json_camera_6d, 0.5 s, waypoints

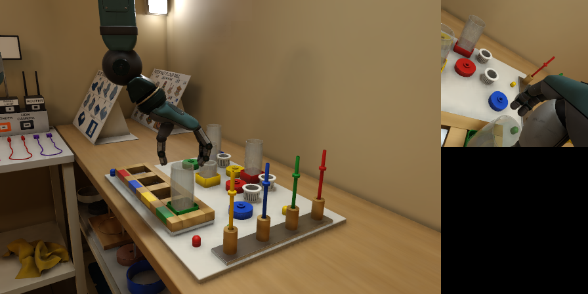R -85 27 767, -2 94 33, 99 -3 14, 66, tips 15 6 124, 21 87 125, 4 87 125. Base. Camera 418, 2 -95 -30
{"arm": {"position": [-0.085, 0.027, 0.767], "rotation": [-0.146, -0.331, 0.932, 0.989, -0.033, 0.144], "gripper": 0.066, "thumb": [0.015, 0.006, 0.124], "index": [0.021, 0.087, 0.125], "middle": [0.004, 0.087, 0.125]}, "base": [0.000, 0.000, 0.000]}

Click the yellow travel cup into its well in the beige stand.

{"arm": {"position": [-0.036, -0.042, 0.940], "rotation": [-0.370, -0.375, 0.850, 0.927, -0.096, 0.362], "gripper": 0.066, "thumb": [0.015, 0.006, 0.124], "index": [0.022, 0.087, 0.125], "middle": [0.004, 0.087, 0.125]}, "base": [0.000, 0.000, 0.000]}
